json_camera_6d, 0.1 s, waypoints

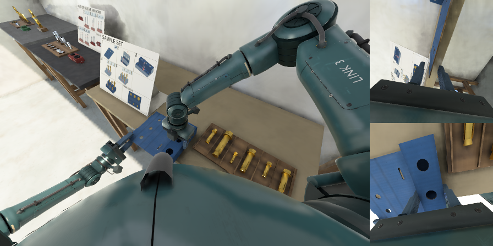R -25 79 554, -1 62 78, 82 45 -35, 54. L -245 66 614, 56 -65 51, 1 62 78, 34. Base. Head -9 52. Camera 523, 0 -62 -78
{"right": {"position": [-0.025, 0.079, 0.554], "rotation": [0.568, -0.640, 0.516, 0.823, 0.448, -0.350], "gripper": 0.054}, "left": {"position": [-0.245, 0.066, 0.614], "rotation": [0.825, 0.437, -0.358, 0.010, 0.622, 0.783], "gripper": 0.034}, "base": [0.000, 0.000, 0.000], "head": [-0.149, 0.900]}

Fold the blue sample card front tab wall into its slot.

{"right": {"position": [-0.024, 0.081, 0.556], "rotation": [0.566, -0.641, 0.518, 0.824, 0.442, -0.354], "gripper": 0.050}, "left": {"position": [-0.245, 0.066, 0.614], "rotation": [0.827, 0.435, -0.355, 0.005, 0.626, 0.779], "gripper": 0.000}, "base": [0.000, 0.000, 0.000], "head": [-0.146, 0.898]}
